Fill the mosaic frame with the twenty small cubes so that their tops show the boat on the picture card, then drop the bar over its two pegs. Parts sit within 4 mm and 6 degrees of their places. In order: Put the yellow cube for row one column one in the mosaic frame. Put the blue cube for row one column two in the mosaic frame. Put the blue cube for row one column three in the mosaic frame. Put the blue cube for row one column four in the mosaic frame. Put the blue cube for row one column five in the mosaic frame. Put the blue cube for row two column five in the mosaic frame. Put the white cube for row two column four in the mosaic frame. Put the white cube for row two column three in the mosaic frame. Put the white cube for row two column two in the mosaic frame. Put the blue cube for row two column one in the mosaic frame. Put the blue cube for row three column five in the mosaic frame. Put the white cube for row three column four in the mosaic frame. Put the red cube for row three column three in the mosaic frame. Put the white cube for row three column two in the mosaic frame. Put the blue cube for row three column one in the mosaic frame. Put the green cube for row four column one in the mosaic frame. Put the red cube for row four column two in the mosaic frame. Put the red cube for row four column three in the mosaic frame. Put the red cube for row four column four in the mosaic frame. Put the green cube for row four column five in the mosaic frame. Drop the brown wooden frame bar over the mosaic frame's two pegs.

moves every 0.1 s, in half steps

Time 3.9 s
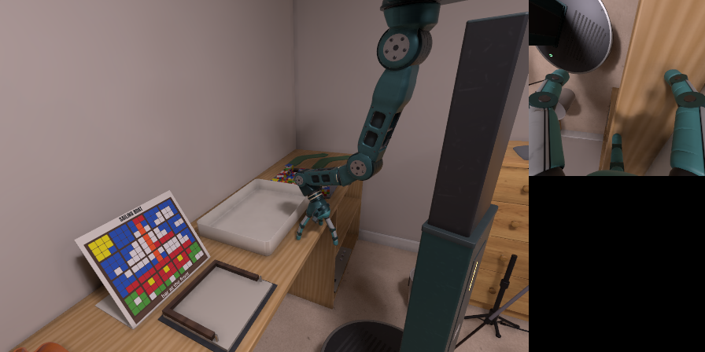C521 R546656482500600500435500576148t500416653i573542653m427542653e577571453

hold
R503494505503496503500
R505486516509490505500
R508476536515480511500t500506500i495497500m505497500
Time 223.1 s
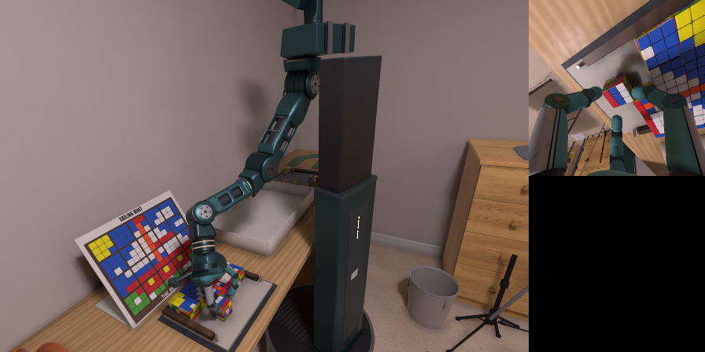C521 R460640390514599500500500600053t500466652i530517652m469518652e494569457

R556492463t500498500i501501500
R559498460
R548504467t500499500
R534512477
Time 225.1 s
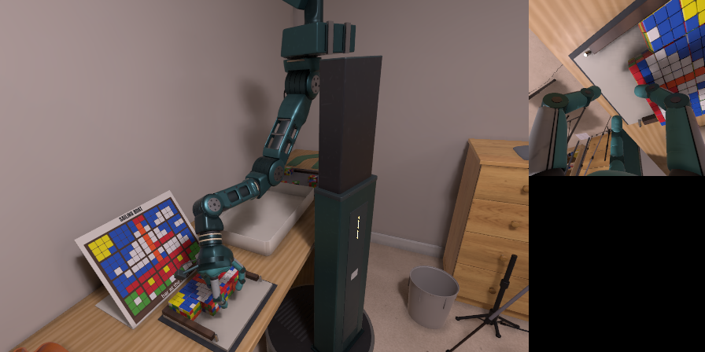C521 R464634393514599498505501600057t500464652i533519653m469518652e499574460

R473466607499524497500
R475482624499528496500
R478494629499528496500
R484500631499530497500
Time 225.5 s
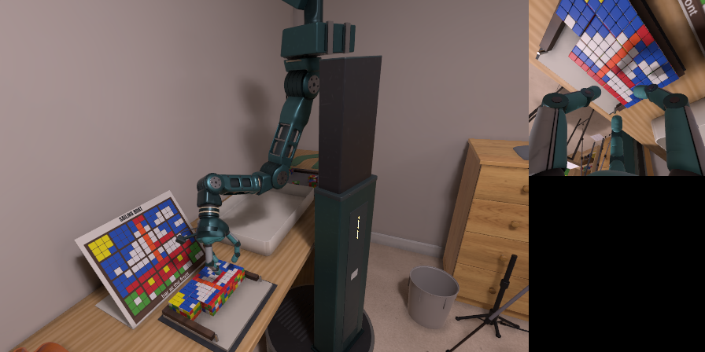C521 R458630419515599493525503597056t500464652i532519653m469518652e504586478

R491500629499532497500
R496500631499532497500
R501502630498534499500
R505502630498536499500
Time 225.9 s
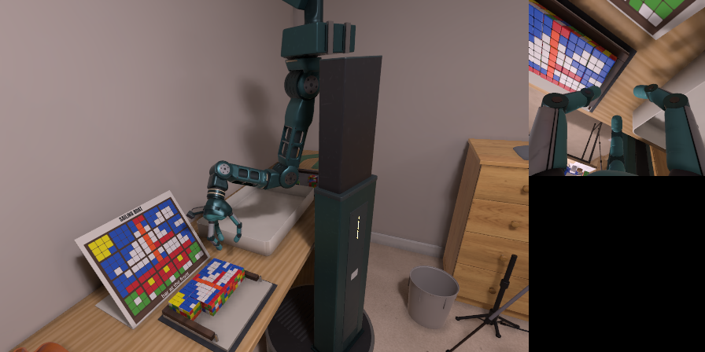C521 R458630448514598487549505587056t500464652i532519653m469518652e515592494

R509502631500538500500
R516502629500538500500
R520502628499540502500
R525502627501542503500
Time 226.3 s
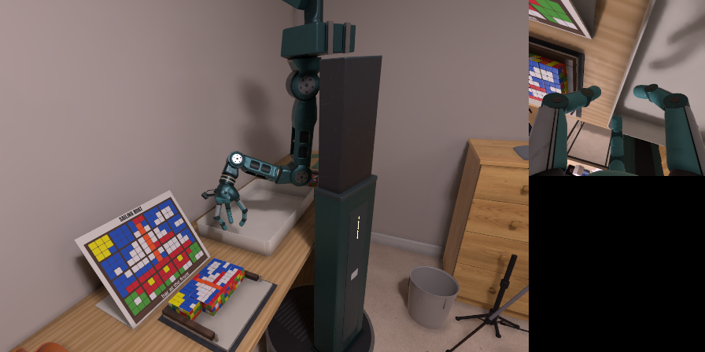C521 R462630475508598482572507569056t500464652i532519653m469518652e530595503

R529502629501544503500
R536502627501544503500
R539502623501544503500
R543502623503546503500
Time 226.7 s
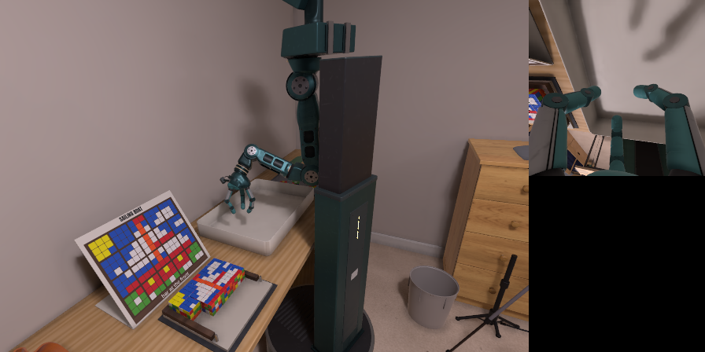C521 R468630499501598480589509545056t500464652i532519653m469518652e544595501

R548502620503548503500
R555504618504548501500
R558504615502546501500
R562502616502546501500
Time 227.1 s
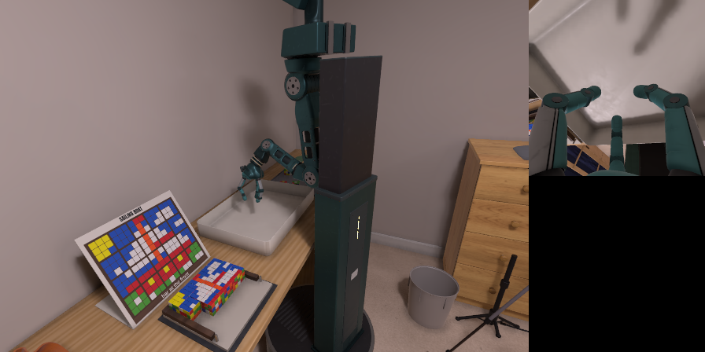C521 R481630527491598482599511507056t500464652i532519653m469518652e546594492

R567502613503546499500
R572500611503546499500
R575500608503546499500
R580502605502544501500
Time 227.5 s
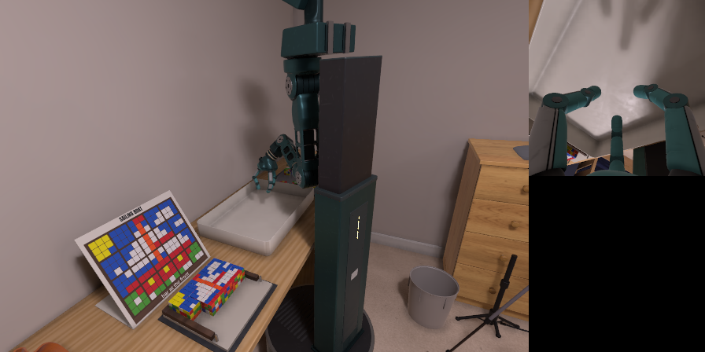C521 R497630551485598486596511473056t500464652i532519653m469518652e539594492

R584502600500542500500
R587502597500540500500
R590502593502540501500
R595502591501542503500
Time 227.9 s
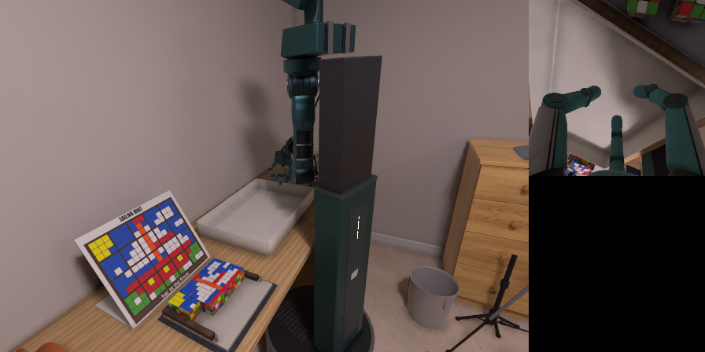C521 R516630571479597492583513445056t500464652i532519653m469518652e535595502

R600500588501542503500
R602502582502542501500
R605504579504542501500
R606510575504540501500
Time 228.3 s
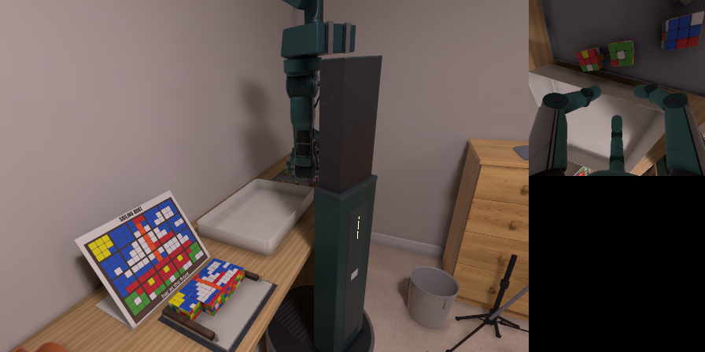C521 R538631589475597500562516423056t500464652i532519653m469518652e539595514

R609516572504542501500
R600520561504538501500
R588524547504532501500
R564530531504522501500
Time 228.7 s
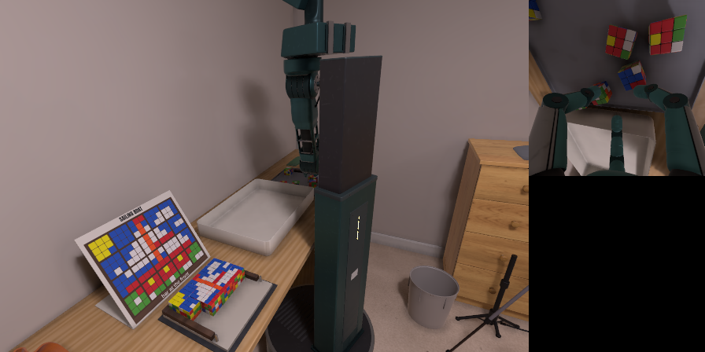C521 R558636601474596508540518410056t500464652i532519653m469518652e546592523

R535532515503514499500
R515524507
hold
hold
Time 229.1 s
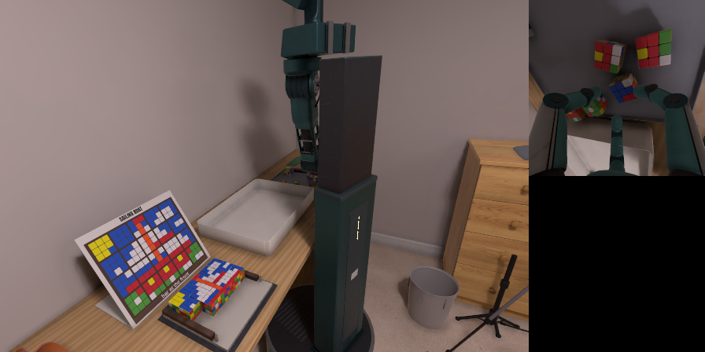C521 R561640602475596510536519409056t500464652i532519653m469518652e548592524

hold
hold
R500528500
R498552499
R498548499
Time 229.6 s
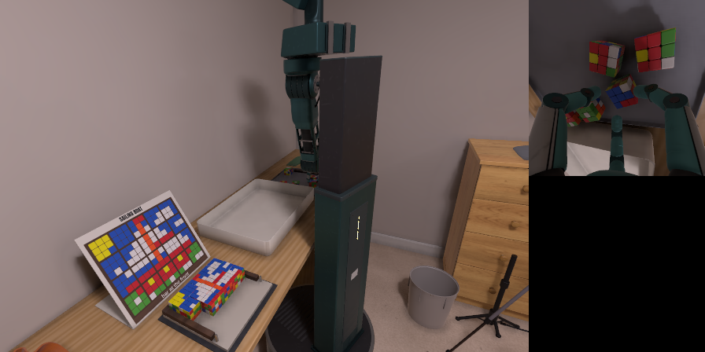C521 R561645602475596510536519409056t500464652i532519653m469518652e548592524

R500532500t500502500i497498500m502499500
R500518500t500505500i495497500m504498500
R500510500i495497500
Rt500505500i495497499m504498500
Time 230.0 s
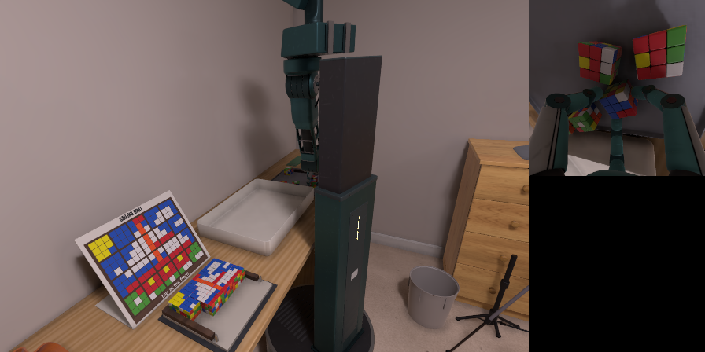C521 R561650602475596510536519409049t500468652i529516653m471517652e548592524

Rt500502499m503498499
Rt500507498i491495497m509495497
Rt500512496i485491494m515491494
R500496500t500513495i483490493m517490493
R499476496i484491493
R499454489
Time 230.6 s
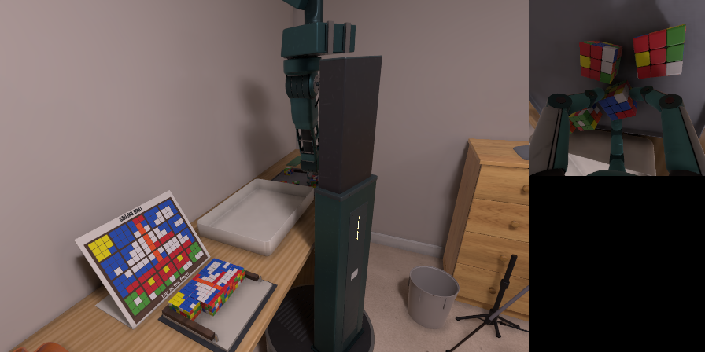C521 R561648602475596510536519409045t500470652i526515652m473516652e548592523

R499438464494502500500
R493430435487504502500
R486430405482504503500
R479434386479502502500
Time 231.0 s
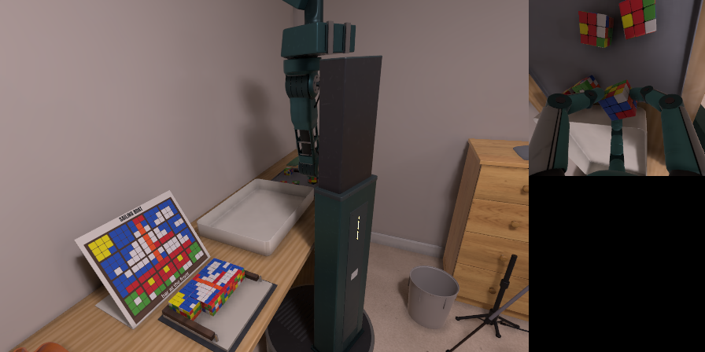C521 R560634588475597503534512407045t500470652i526515652m473516652e544594516

R466444380479496500500
R453454382481486500500
R437474394488470498500
R421492410497452495500
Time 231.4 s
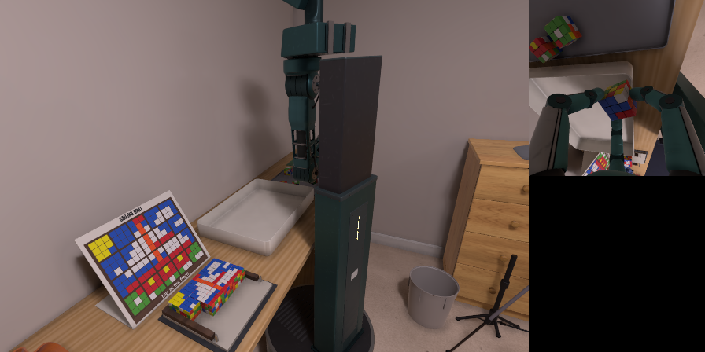C521 R550624563477597490544501410045t500470652i526515652m473516652e536595504

R415500437508438494500
R417502463516430497500
R419502483520426498500
R422502494521426498500
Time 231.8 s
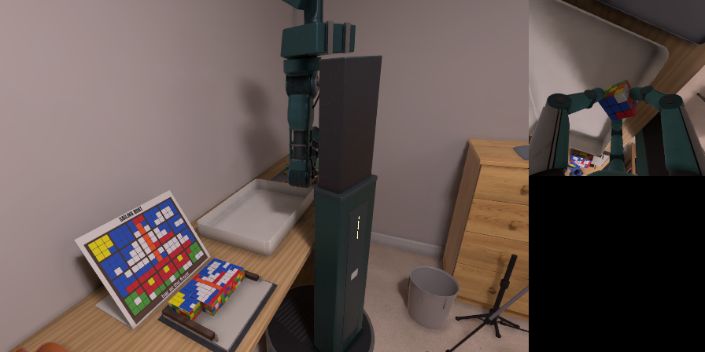C521 R532624554487599491582505442044t500470652i526515652m473516652e531595493

R421500498525426501500
R420498500526426504500
R417496497526426504500
R416496494526428504500
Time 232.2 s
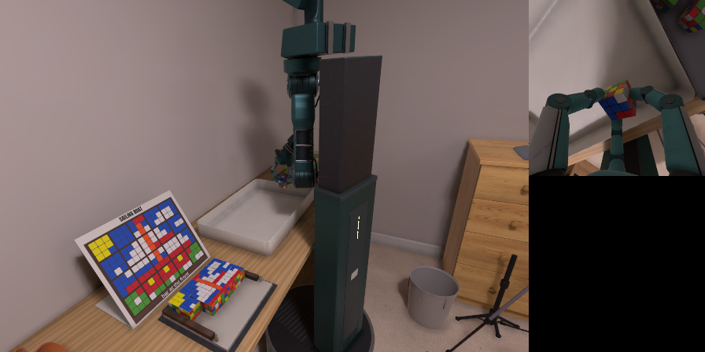C521 R515624554489599503599511495044t500470652i526515652m473516652e534594491

R415496490526426504500
R414494486525426506500i485492494m515490493
R412494481525428506500i485492494m515490493
R412494474525428506500i485492494m515490494
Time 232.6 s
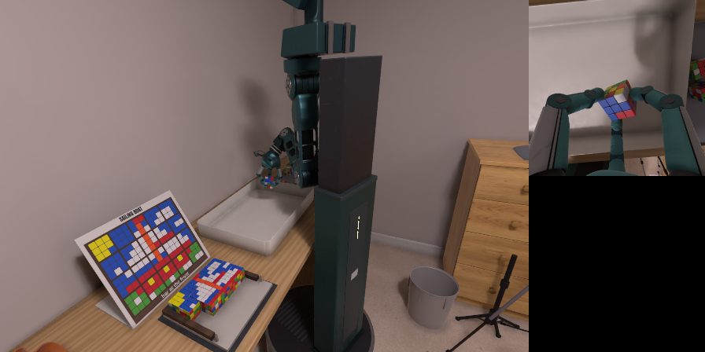C521 R497623551482597515586508550044t500470652i526515652m473516652e538595493

R412496466527428507500i485492494m515490494
R413496458527428508500i485492494m515490494
R413494450527428508500i485492494m515489494
R415494444527428508500i485492494m515489494
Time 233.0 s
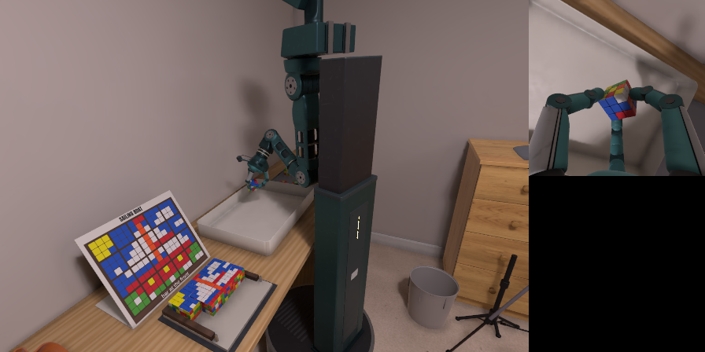C521 R478621542469593521549497587044t500470652i526515652m473516652e540595497

R419496437529428509500i485492494m515489494
R424496430531428510500i485492494m515489494
R429496421531428510500i485492494m515489494
R434496416531430510500i485492494m515489494
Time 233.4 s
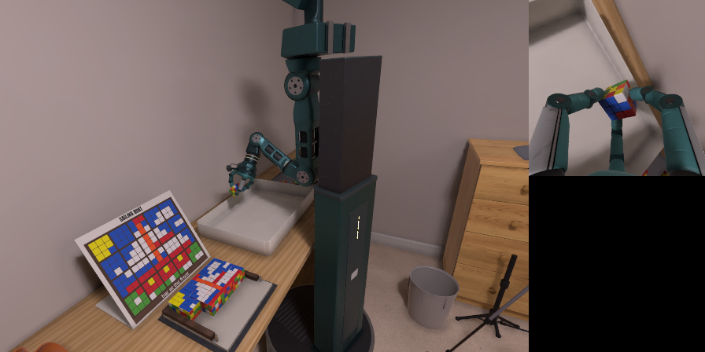C521 R461620527452585520499476597044t500470652i526515652m473516652e539595501

R442496412532432510500i485492494m515489493
R447496408532432510500i485492494m515489493
R457496405532432510500i485492494m515489494
R466496403534434513500i485492494m515489494
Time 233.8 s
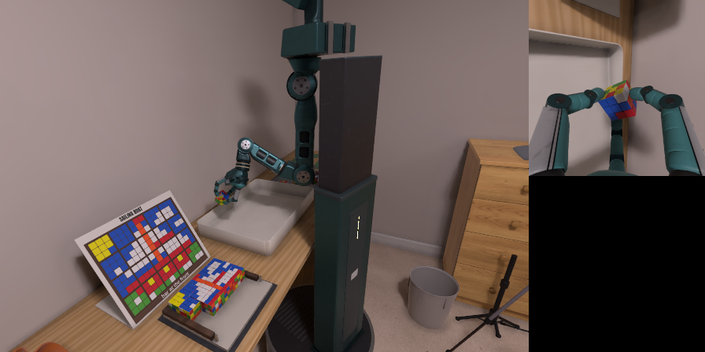C521 R448619507437577512455451575044t500470652i526515652m473516652e535595503

R473498406536436513500i485492494m515489494
R481498406538436512500i485492494m515489494
R488498410540436513500i485492494m515489493
R495498417542438513500i485492494m515489493
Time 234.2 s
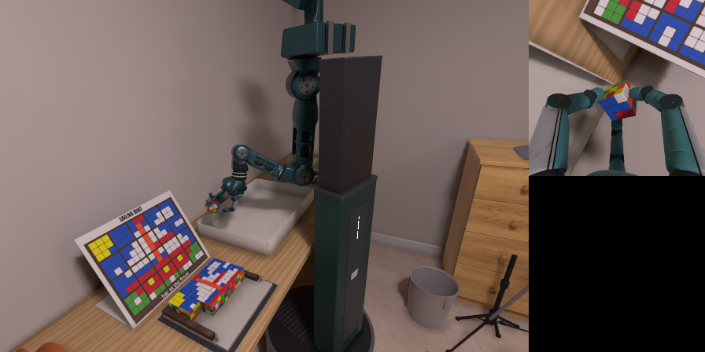C521 R443619486427568501435430530044t500470652i526515652m473516652e533595503

R503500425544440512500i485492494m515489493
R508500435545440510500i485492494m515489494
R511502451546440508500i485492494m514489494
R515504465548442507500i485492494m514488494
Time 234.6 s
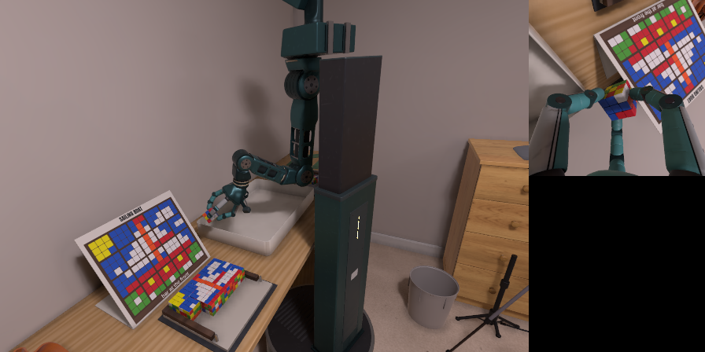C521 R445619472424564489440424474044t500470652i526515652m473516652e531595501

R516504482549442503500i485492494m514488494
R518504497550442501500i485492494m514488494
R517504514547442496500i485492494m514488494
R517506526547442492500i485492494m514488494
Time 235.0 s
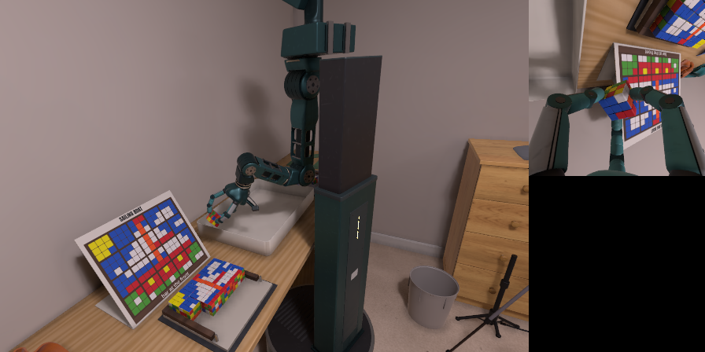C521 R448620470430569481463443427044t500470652i526515652m473516652e533595502

R517506539543440489500i485492494m514488494
R515508545539438483500i485492494m514488493
R511508543534436479500i485492494m514488493
R507506538529434475500i485492494m514488494
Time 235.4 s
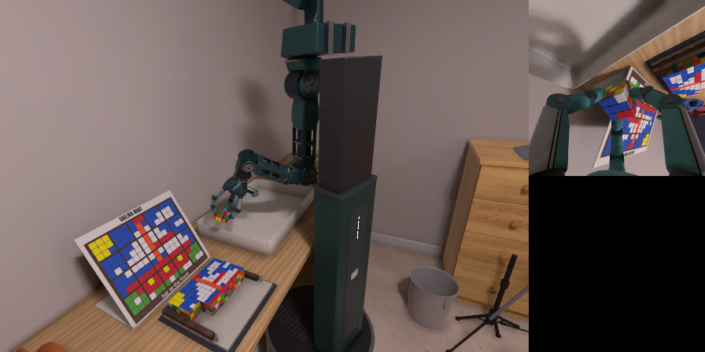C521 R452621478447581476493468406044t500470652i526515652m473516652e535595503

R493504521522430476500i485492494m514488494
R480504496520430477500i485492494m514488494
R464504461518430483500i485492494m514488493
R454502427518430489500i485492494m514488493
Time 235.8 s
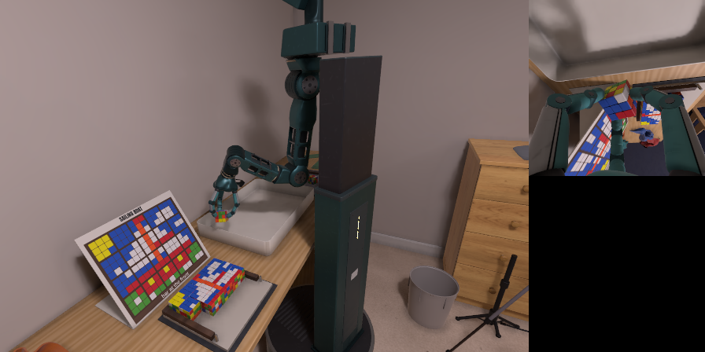C521 R449623478480593470544482412044t500470652i526515652m473516652e524595499

R454502400516436495500i485492494m514488493
R459502384515444500500i485492494m514488493
R470502377513452506500i486492494m514488493
R479502374512456510500m514488493
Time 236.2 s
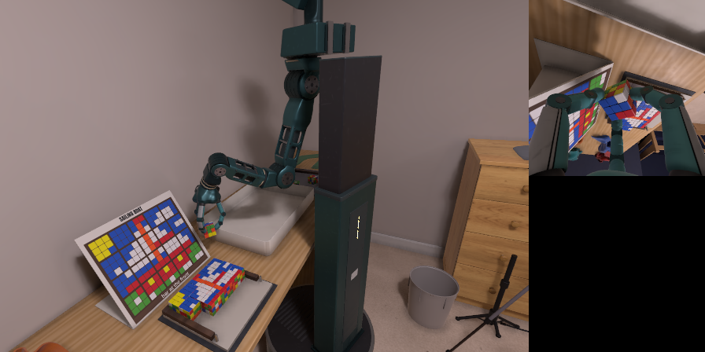C521 R440624454493597476577490438044t500470652i526515652m473516651e511590489

R489502375509462511500m514488493
R496502381507466513500m514488494
R501500425504480508500m514488494
R501500475499494502500m514488494
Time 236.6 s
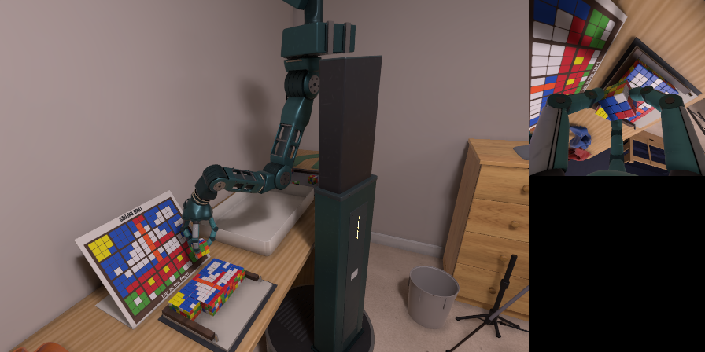C521 R438624431492598481591500458044t500470652i526515652m473516652e506586477

R500500500497500501500m514487493
Rm514487493
R502500494499498502500m514487494
R506500447503486505500m514487494
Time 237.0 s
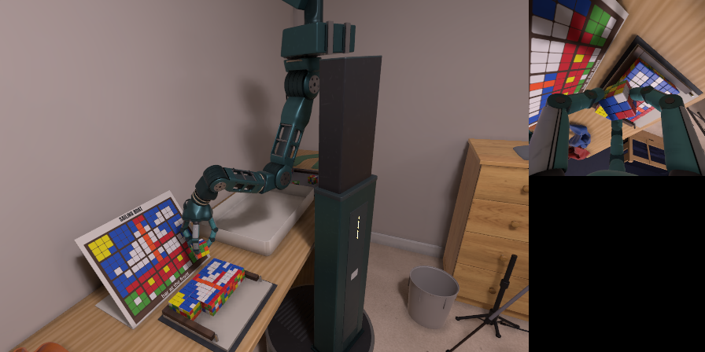C521 R438624431491598480591500459044t500470652i526515652m473516652e507586477

R514502397505474510500m514487494
R523504375505470512500m514487493
R531508376504470514500i486493495m515487493
R538514380504470514500m515487493
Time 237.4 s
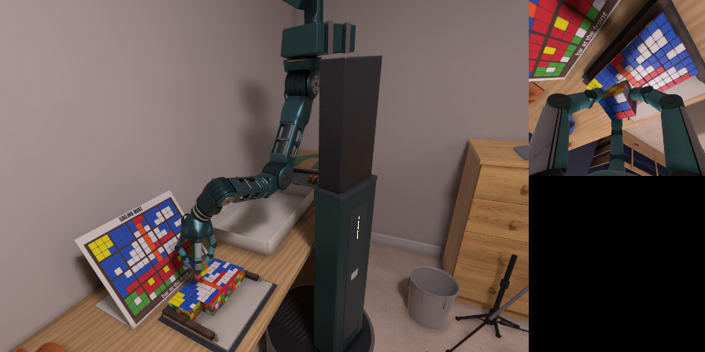C521 R442625406487597482597509479044t500470652i526515652m473516652e507581465

R542518387502472513500m515487493
R541524404501476511500m515487493
R535528423501482509500m515487493
R521532452500488506500m515487493
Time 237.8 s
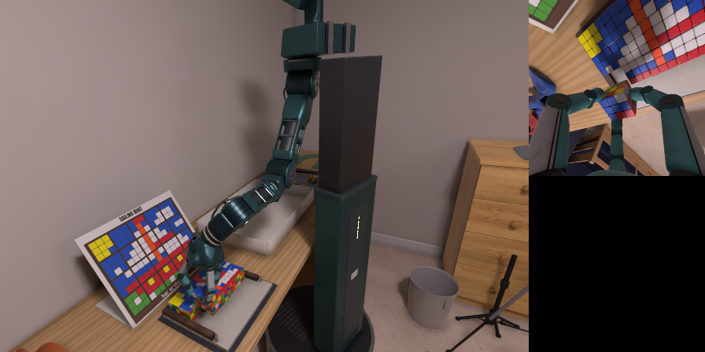C521 R451631385482597481598518497045t500470652i526515652m473516652e509574453

R511530478m515487493
R504520495m515487493
Rm515487493
Ri486493495m515487493
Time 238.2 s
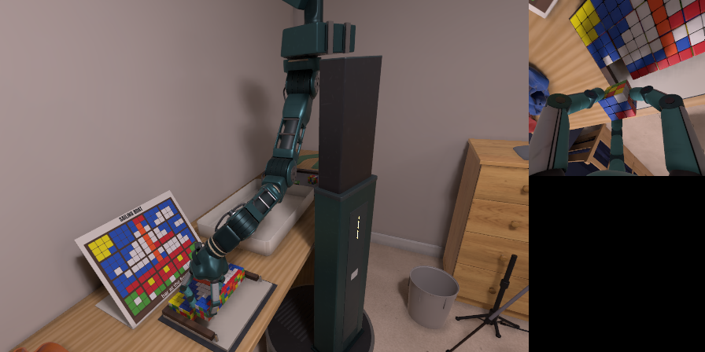C521 R452635382481596481598519499045t500470652i526515652m473516652e509573451

Rm515487493
Rm515487493
Rm515487493
Ri486493495m515487493
Ri486493495m515487493
Ri486493495m515487493
R501502498i486493495m515487493
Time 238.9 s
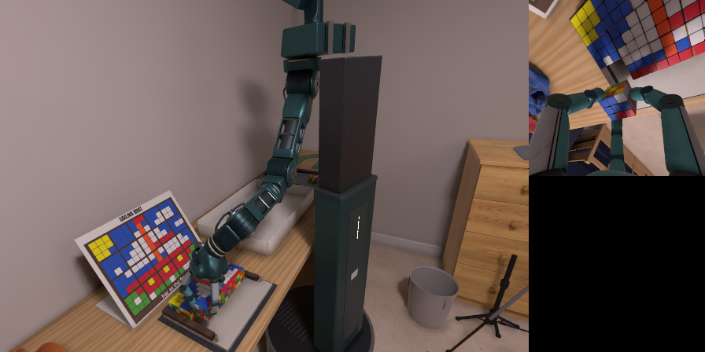C521 R452635382481596480598519499045t500470652i526515652m473516652e509573451

R499506497i486493495m515487493
R499514497i486493495m515486493
R500522500i486493495m515486493
R502524507500502500500i486493495m515486493
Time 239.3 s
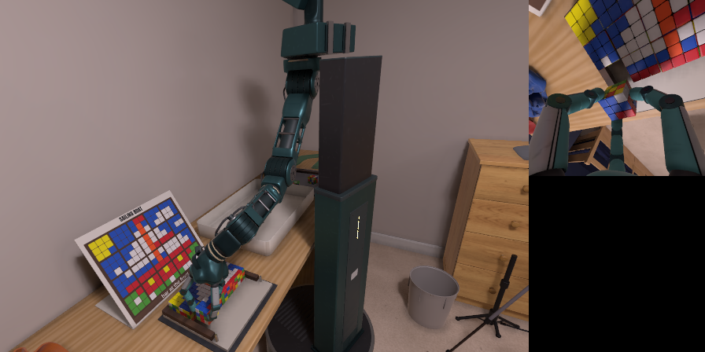C521 R452639381481596481598519499045t500470652i526515652m473516652e509572450

R507522513i486493495m515486493
R505524510i487493495m515486493
R503526503i487493495m515486493
R500526500i487493495m515486493
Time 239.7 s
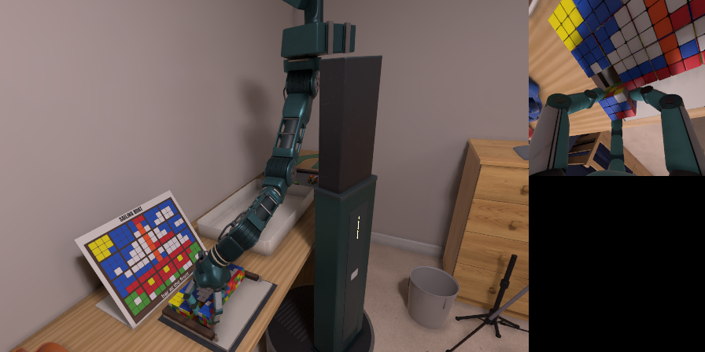C521 R453644383481596481598519498045t500470652i526515652m473516652e509572450

R500524500t500509497i490495496m511490495
R500516500t500503499i496498499m504496499
R500508500t500499500i501500500m499500500
Rt500499500i501501500
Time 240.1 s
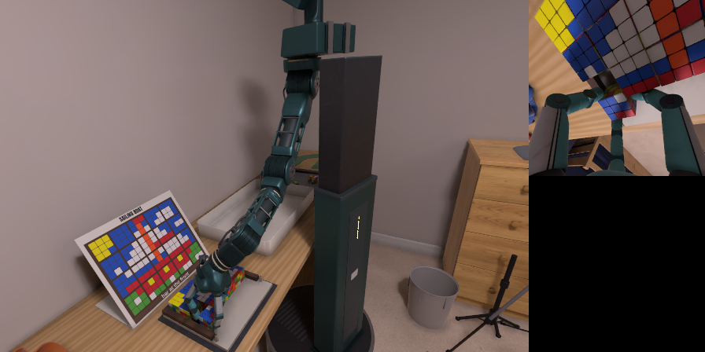C521 R453647383481596481598519498048t500468652i527516652m471516652e508570448

R500494500t500499500i502501500m499501500
R500466500t500498500i502501500m498501500
R504440499t500498500i502501500
R528452492
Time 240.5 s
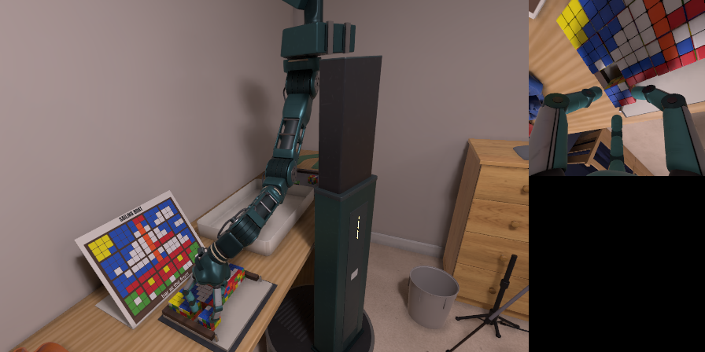C521 R453639382481596480598519498052t500466652i529517652m470518652e510573451

R554480488t500499500i502501500
R566496485t500499500
R564500483t500499500
R548508486t500499500m499500500
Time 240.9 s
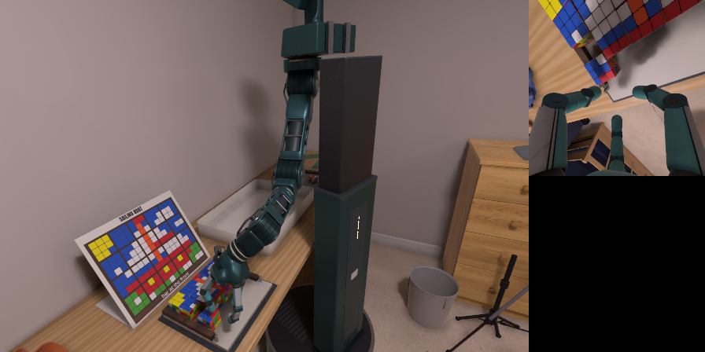C521 R467638379481596481598519498054t500465652i531518653m469518652e516576452

R530518493
R514540496
R502556501
R487540508
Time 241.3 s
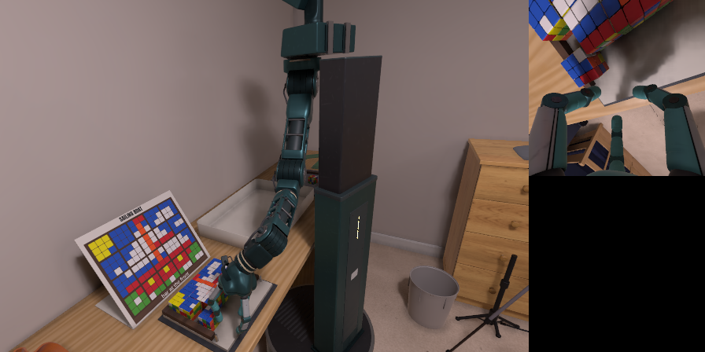C521 R469647379481596481598519498055t500464652i531518653m469518652e517574449

R475512513
R472502516
R472500516
R477498514
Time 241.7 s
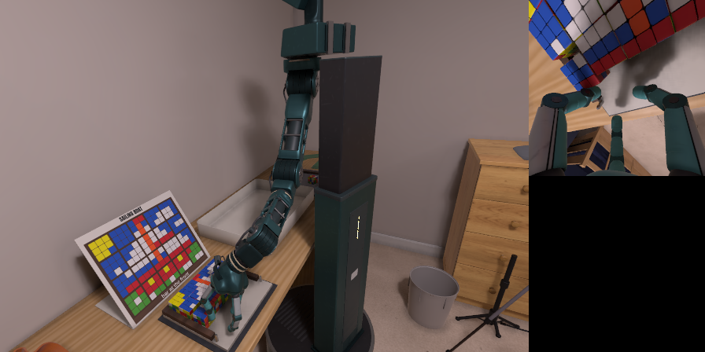C521 R463647382481596481598519498055t500464652i531518653m469518652e515574451

R482498511
R490500505
hold
hold
Rt500499501
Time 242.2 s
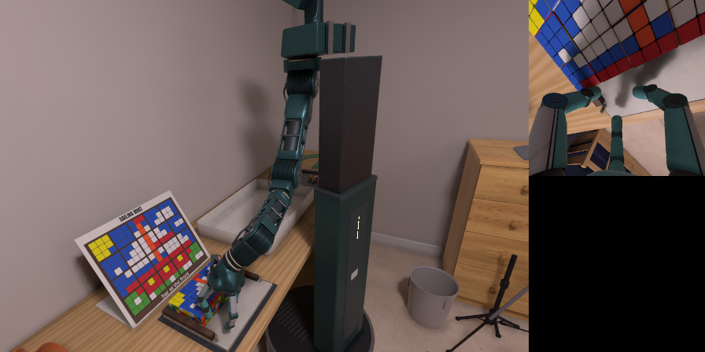C521 R461647383481596481598519498055t500464652i531518653m469518652e514575452

R500496500
R502476501
R504454501
R501444511500502500500
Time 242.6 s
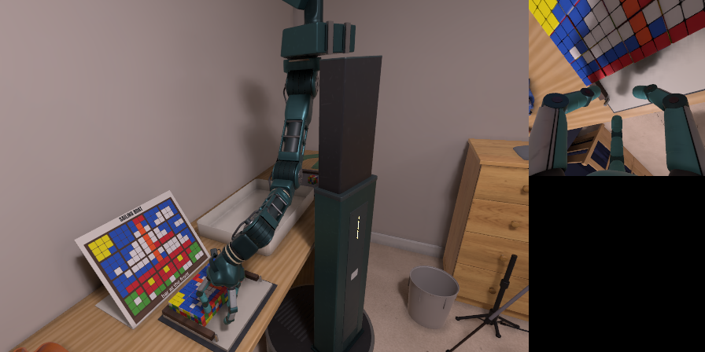C521 R462641383481596481598519498056t500463653i531518653m469518652e515577454

R493442527502508501500
R489450562503522499500
R489458593505532497500
R492478613506538495500
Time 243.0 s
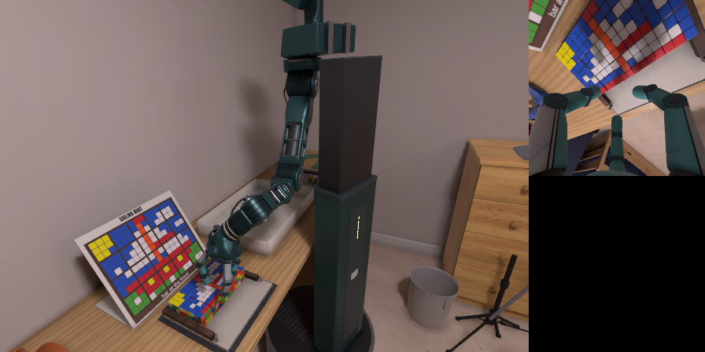C521 R460630399479597486596518481056t500463653i531518653m469518652e516582462

R494494620506542495500
R496500625506542495500
R498500625506542495500
R498502625504542495500
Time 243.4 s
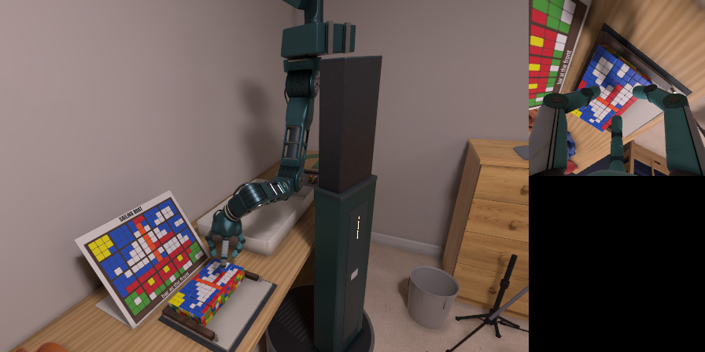C521 R459630426480598495587516453056t500463653i531518653m469518652e519589474

R500502626504542495500
R503502625504542495500
R505500625504540495500
R508500626502540494500
